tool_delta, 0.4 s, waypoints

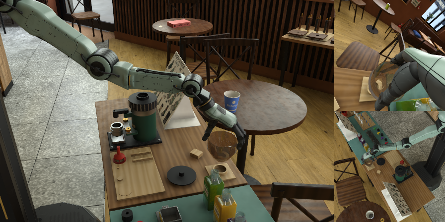R 211 717 1054, 0 100 0, 97 0 -23, 115, tips 19 -14 147, 27 127 149, 5 121 150, -16 120 145. Base. Camera 1680, 0 49 87, 100 1 0

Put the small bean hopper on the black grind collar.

R500500446500500500488t500517504i500492503m500498500r500500500 B500500500
